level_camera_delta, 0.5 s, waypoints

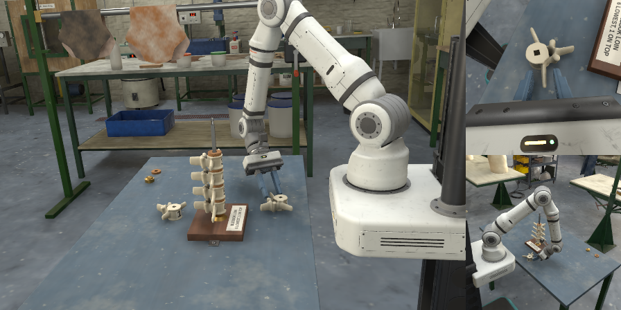R 87 524 1138, 22 72 -66, -95 1 -30, 32. Base. Camera 557, -2 33 94, 100 6 0

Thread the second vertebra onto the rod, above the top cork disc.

R500510500501500500468 B500500500
